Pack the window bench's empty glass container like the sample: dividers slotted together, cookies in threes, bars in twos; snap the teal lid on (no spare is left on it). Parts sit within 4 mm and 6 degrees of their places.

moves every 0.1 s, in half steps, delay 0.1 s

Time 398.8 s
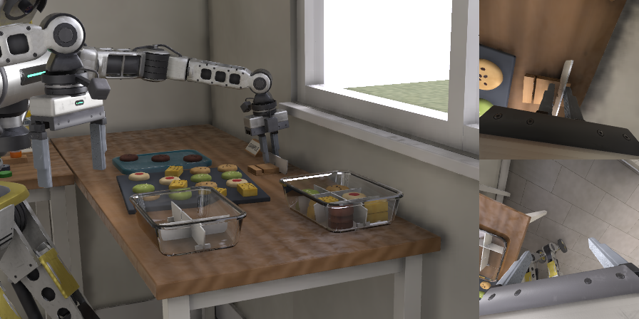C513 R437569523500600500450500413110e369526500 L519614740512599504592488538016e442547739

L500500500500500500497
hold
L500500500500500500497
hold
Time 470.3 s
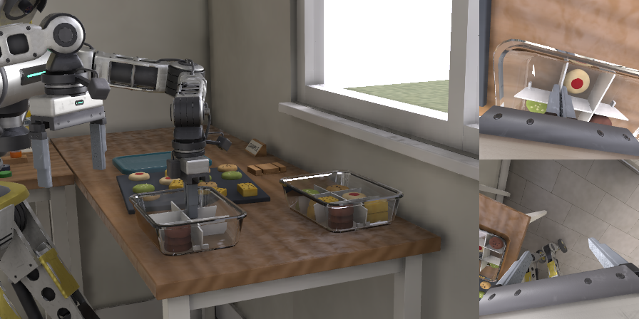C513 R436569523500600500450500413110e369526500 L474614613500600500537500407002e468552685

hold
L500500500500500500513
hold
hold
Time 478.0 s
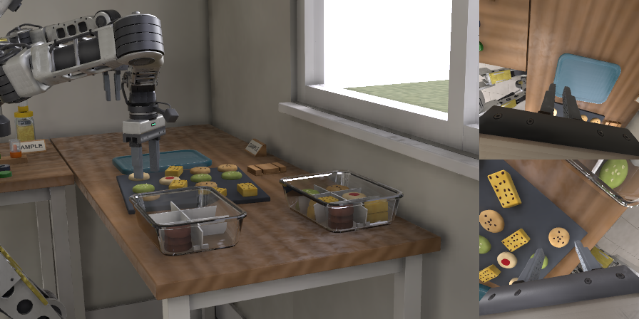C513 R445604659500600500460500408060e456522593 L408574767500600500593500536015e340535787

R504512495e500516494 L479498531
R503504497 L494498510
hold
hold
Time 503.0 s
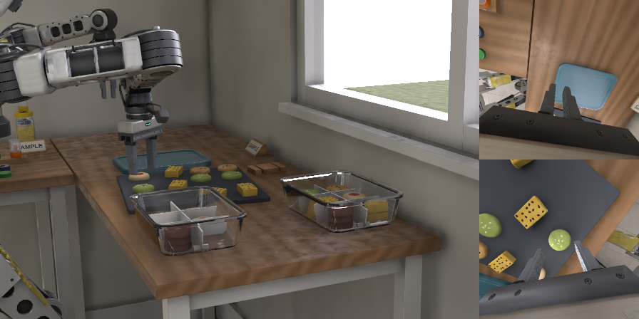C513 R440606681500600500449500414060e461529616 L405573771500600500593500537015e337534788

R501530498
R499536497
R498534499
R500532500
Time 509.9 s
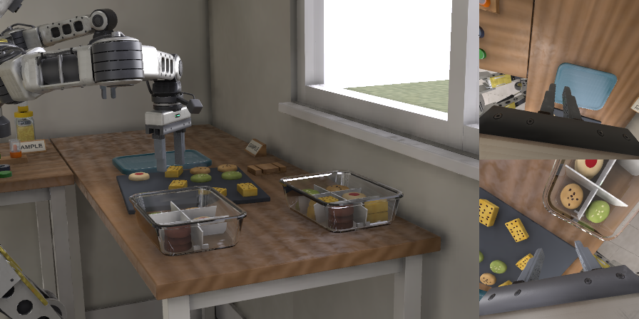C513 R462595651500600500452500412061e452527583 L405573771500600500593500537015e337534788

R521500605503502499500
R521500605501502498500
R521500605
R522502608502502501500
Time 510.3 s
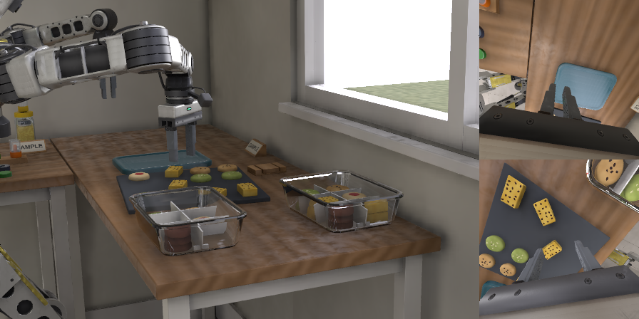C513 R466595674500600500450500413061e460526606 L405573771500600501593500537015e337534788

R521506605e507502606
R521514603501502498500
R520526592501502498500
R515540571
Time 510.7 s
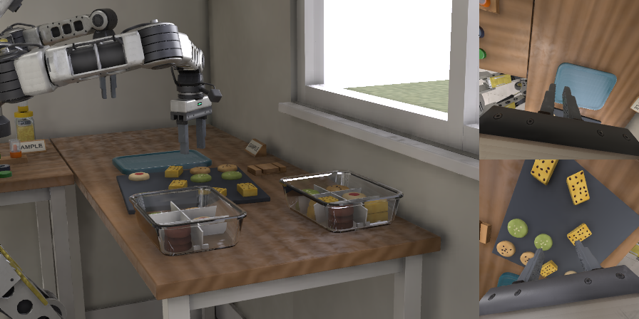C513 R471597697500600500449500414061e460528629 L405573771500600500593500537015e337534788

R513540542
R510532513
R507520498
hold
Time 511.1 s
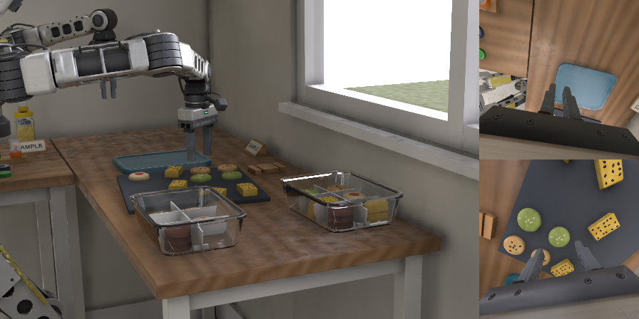C513 R473605704500600500449500414061e459533635 L405573771500600500593500537015e337534788

hold
hold
hold
hold
R500516500
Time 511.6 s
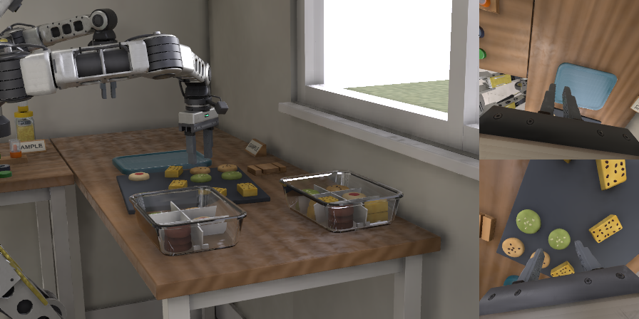C513 R473605704500600501449501414061e459533635 L405573771500600500593500537015e337534788

R501534498
R501540498
R500536500
R500534500
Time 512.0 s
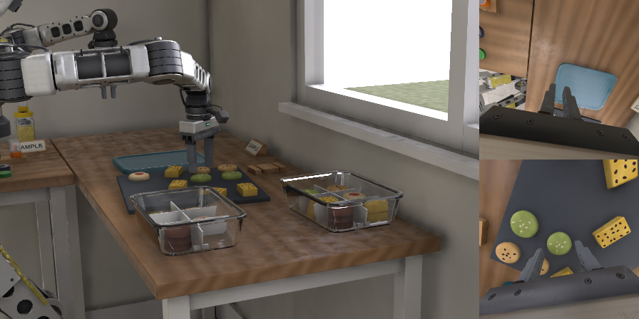C513 R473612704500600501449501414061e459537636 L405573771500600500593500537015e337534788

R500530500
R500518500
hold
hold
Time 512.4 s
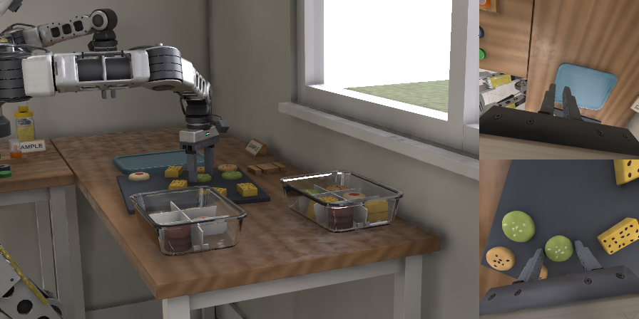C513 R473617704500600500449500414061e459539636 L405573771500600500593500537015e337534788

R500500500500500500497
R500500500500500500496
hold
R500498500500500500497
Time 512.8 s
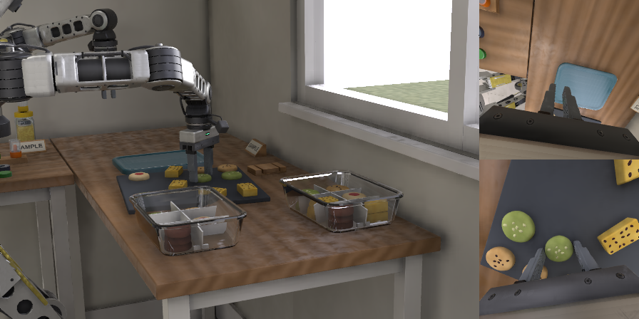C513 R473617704500600500449501414057e459539636 L405573771500600500593500537015e337534788

hold
R500500500500500500497
hold
hold
R500500500500500500496
R500500500500500500509
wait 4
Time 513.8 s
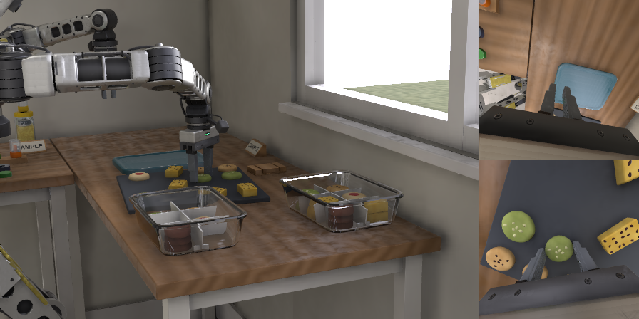C513 R473617704500600500449500414054e459539636 L405573771500600500593500537015e337534788

R500472500
R501440498
R497416490
R494412476
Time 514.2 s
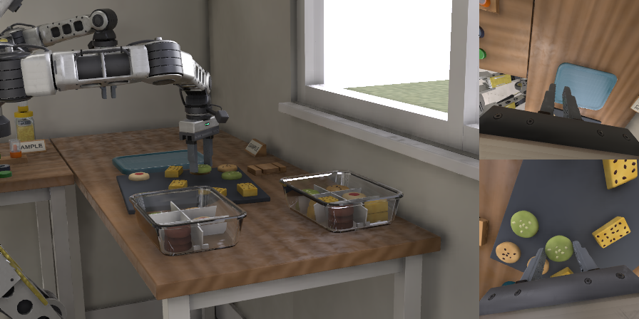C513 R473606703500600501449501414054e460533634 L405573771500600500593500537015e337534788

R489432446e505452439
R481460417
R477482401497498501500
R478494399
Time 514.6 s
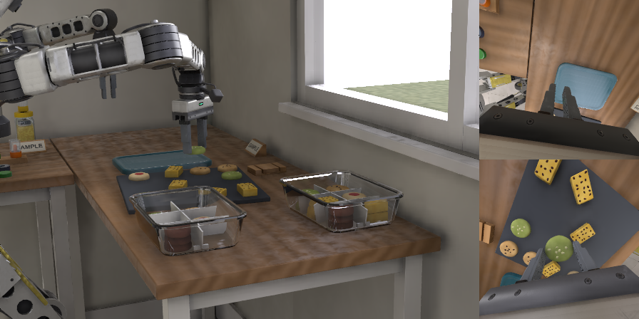C513 R470595687501600501449501414054e460526617 L405573771500600500593500537015e337534788

R477502396497498501500
R477502396499498502500
R477500396499498502500
R478500399
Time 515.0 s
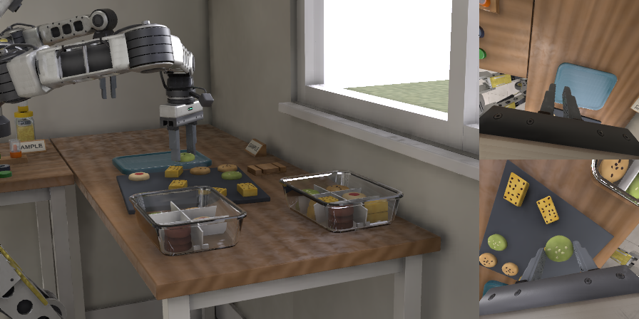C513 R465595665500600500451500413054e457526594 L405573771500600500593500537015e337534788

R478502399498498499500
R479500397498496499500
R477500396
R476500398499498502500
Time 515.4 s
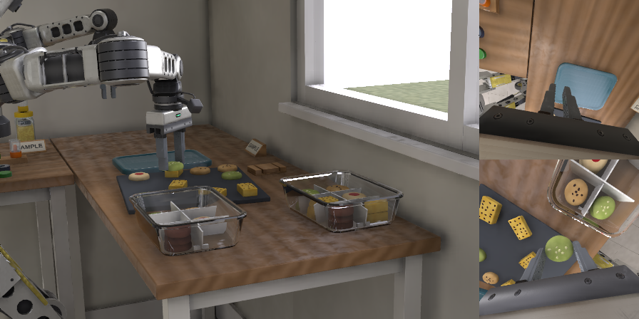C513 R460595643501600500452500412054e446531572 L405573771500600500593500537015e337534788

R478502399
R479502401499498502500
R483506414
R486512432
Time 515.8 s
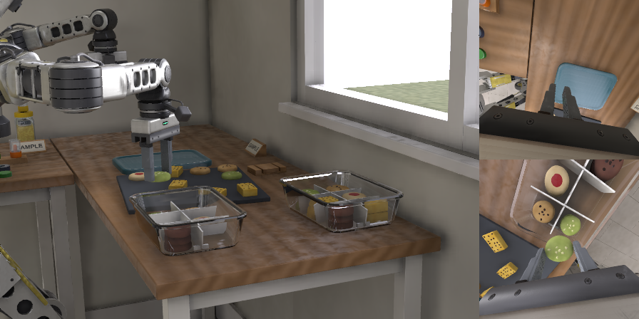C513 R455596622500600500454500411054e428540555 L405573771500600500593500537015e337534788

R495516459498500499500
R503518482
R504512495
hold
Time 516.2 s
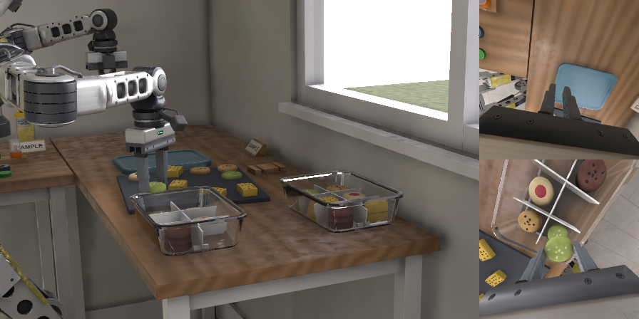C513 R455599616500600500454500411054e422542552 L405573771500600500593500537015e337534788

R502500501
hold
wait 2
R502520501
R506540500
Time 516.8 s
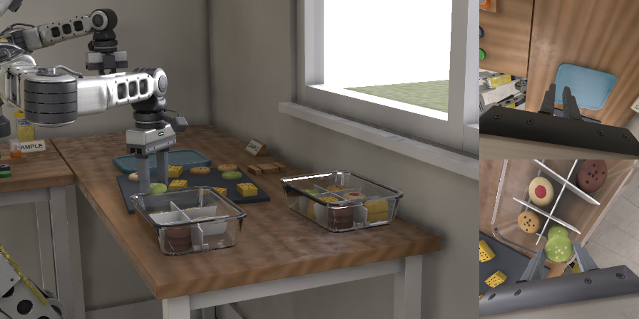C513 R455600616500600500454500411054e423542552 L405573771500600500593500537015e337534788

R507546498
R504542500
R503534499
R503526499
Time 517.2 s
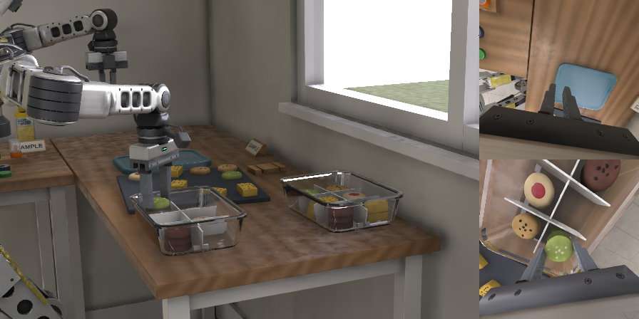C513 R456609616500600500454500411053e424542553 L405573771500600500593500537015e337534788

R501514498
R500504500
hold
hold
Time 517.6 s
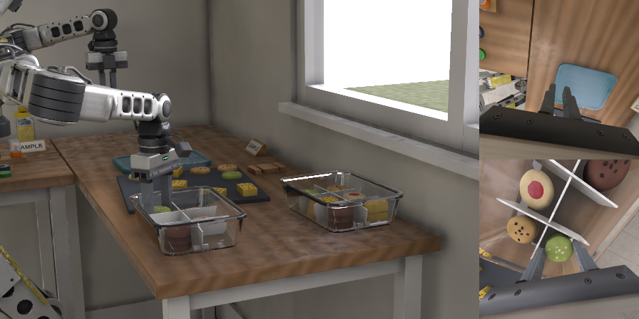C513 R456612616500600500454500411054e425542553 L405573771500600500593500537015e337534788

R500500500500500500510
R500500500500500500503
R499484502
R497456501500500500497
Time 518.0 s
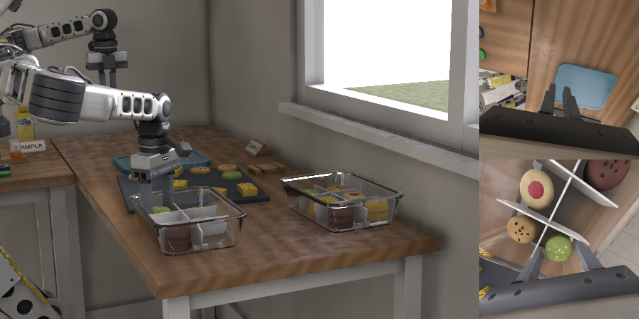C513 R456611616500600500454500411057e425542553 L405573771500600500593500537015e337534788

R491434516
R486424542
R479438569
R476470592500502500500e578458559 Le501500498
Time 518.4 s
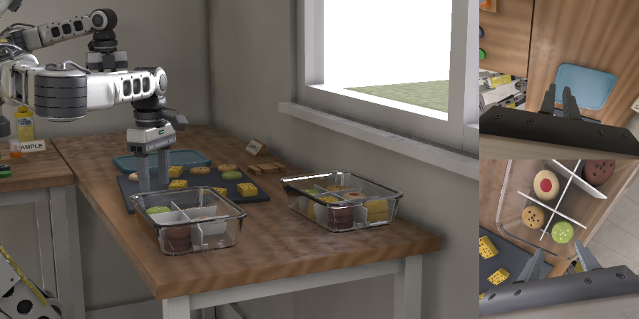C513 R453596624500600500454500411061e430539556 L405573771500600500593500537015e337534788

R473494606e589450579
R474500610e588446597
R472502609502502501500
R474500610
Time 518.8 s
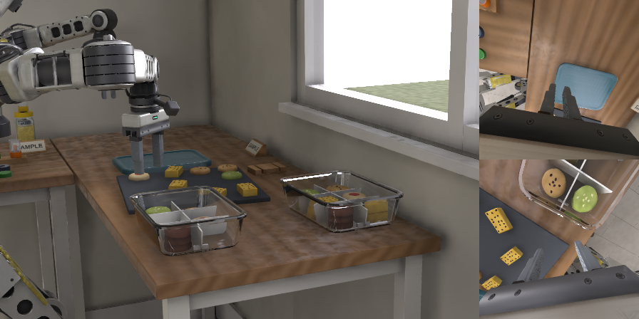C513 R448595648501600499452500412061e449528577 L405573771500600500593500537015e337534788

R474500610502502501500
R473502612
R473502612502502501500e532482627
R474500610502502501500e519482621
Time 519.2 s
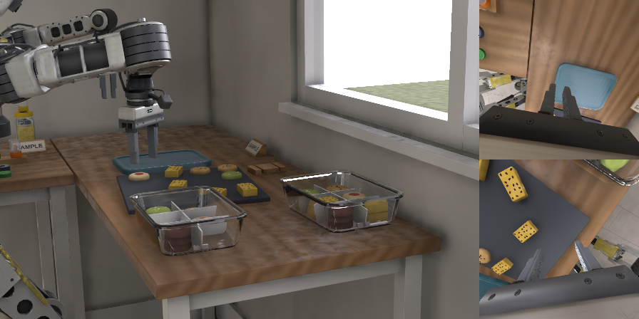C513 R442595671500600499451500413061e459523604 L405573771500600501593500537015e337534788

R474500610502502501500
R474502610502502501500
R474506610502502501500
R474514608
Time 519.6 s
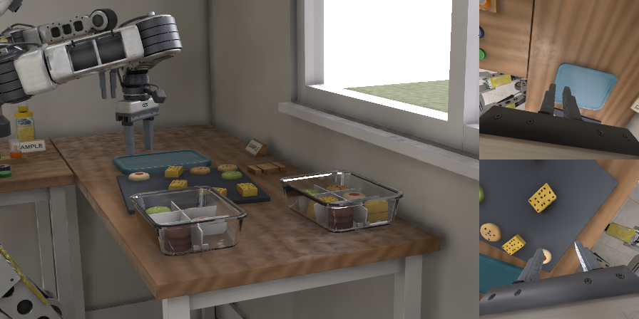C513 R436596695500600500450500414061e459523629 L405573771500600500593500537015e337534788

R478526594501502498500
R483540575
R490542546
R502532516502500501500
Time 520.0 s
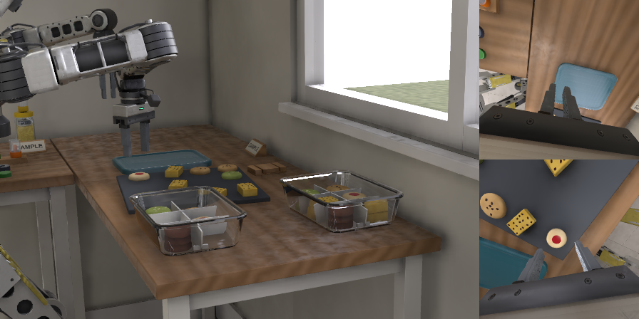C513 R432603712500600499449500414061e455529647 L405573771500600500593500537015e337534788

R507518498
hold
R501502498
hold
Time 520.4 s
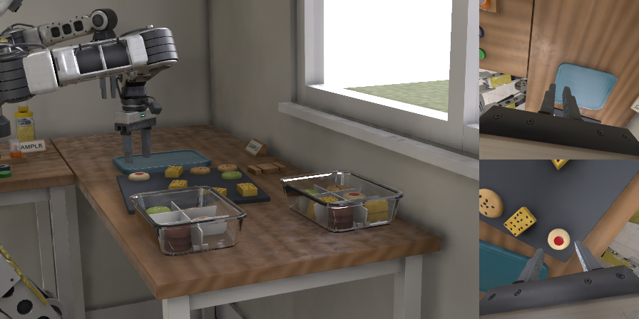C513 R432606711500600500449500414061e455530646 L405573771500600500593500537015e337534788

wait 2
R502516501e498502506
R502532501
R502538501
R500534500
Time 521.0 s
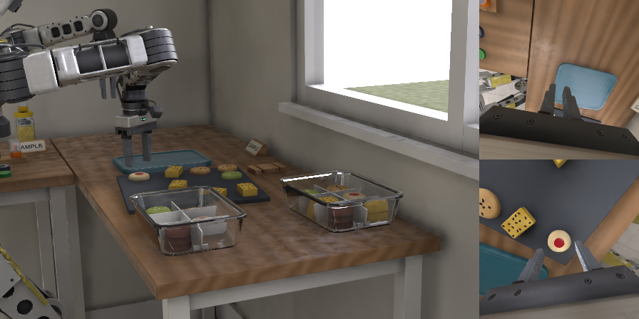C513 R433610712500600500449500414061e455532647 L405573771500600500593500537015e337535788

R500532500
R500528500
R500518500
hold
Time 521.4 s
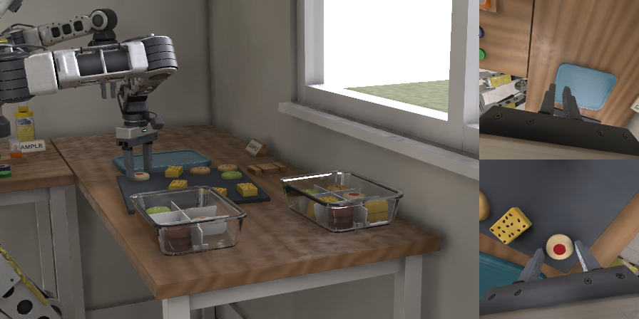C513 R433616712500600500449500414061e455535648 L405573771500600500593500537015e337535788

hold
R500500500500500500497
R500500500500500500496
hold
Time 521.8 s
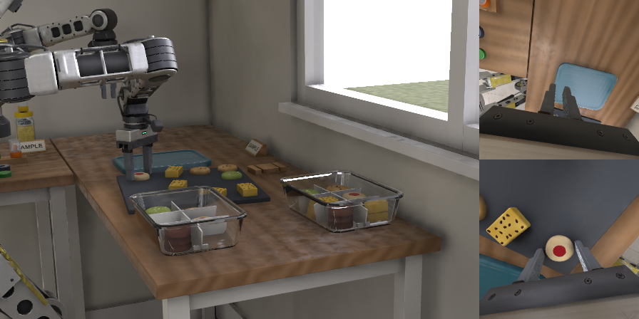C513 R433617712500600500449500414057e455535648 L405573771500600500593500537015e337535788

R500500500500500500497
hold
R500500500500500500497
hold
hold
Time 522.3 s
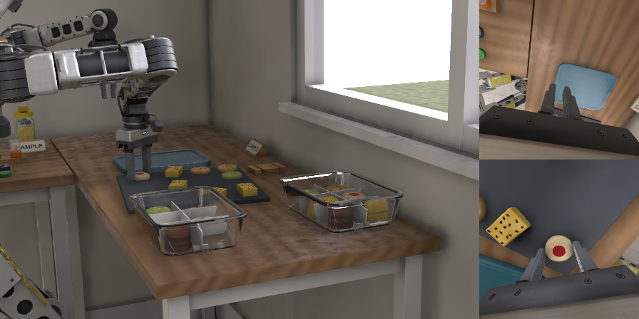C513 R433617712500600500449500414053e455535648 L405573771500600500593500537015e337535788

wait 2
R500470500
R501440498
R504416489
R510410474
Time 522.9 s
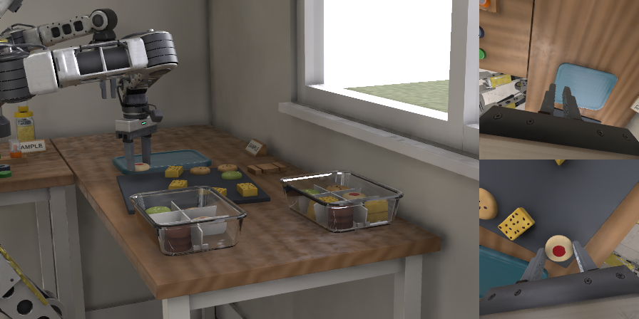C513 R433606711500600500449500414053e456529645 L405573771500600500593500537015e337535788

R525432448
R536462420498498499500
R542486405e518484402
R545496404e512492399
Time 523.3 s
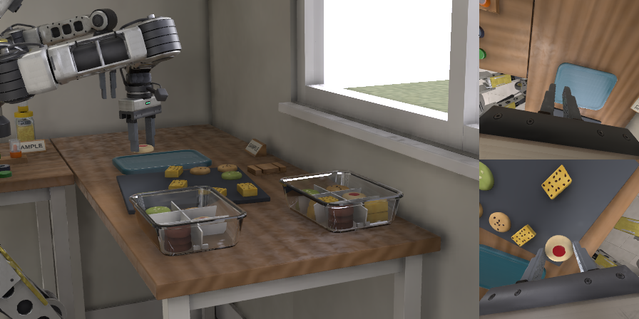C513 R440596695501600500450500414053e459523628 L405573771500600500593500537015e337535788

R545500404e506498393
R545502402500498500500e498502392
R545500402
R544500401497498501500
